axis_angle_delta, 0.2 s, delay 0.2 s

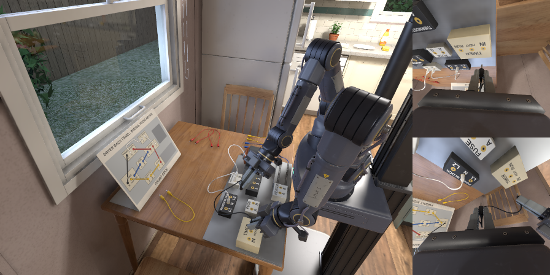R 352 232 183, 41 52 -75, -79 62 0, 10. L 286 358 133, 58 -16 -80, 25 97 -2, 10. Base. Camera 262 899 837, 29 -78 -56, -93 -36 2

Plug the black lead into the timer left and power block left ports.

right position: 0.0 0.0 0.1; rotation: -0.50 0.63 -0.60 0.2; gripper: 0.0
left position: -0.2 0.3 -4.3; rotation: 0.55 0.54 0.63 0.7; gripper: 0.0
base: 0.0 0.0 0.0
